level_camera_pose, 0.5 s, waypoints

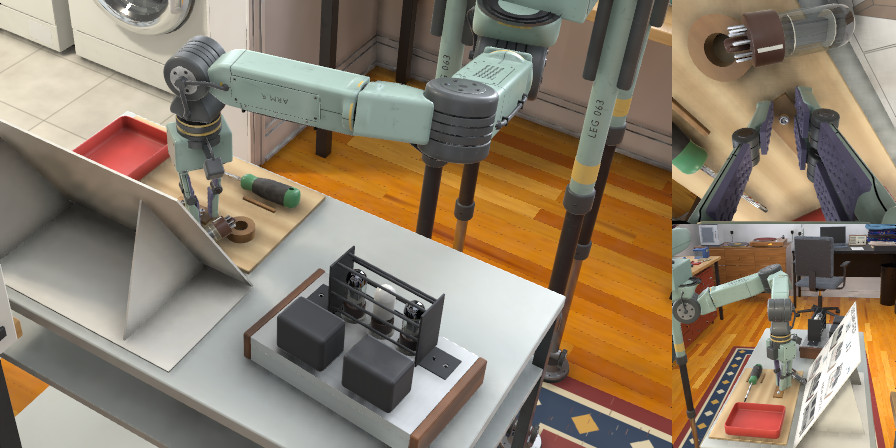R -157 1005 1201, 0 100 0, -93 0 -37, 18. Base. Camera 1037, 3 65 76, 100 -4 0
R461751550500600500407500463018 B500500500

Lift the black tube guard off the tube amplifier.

R465729546500600497402500479018
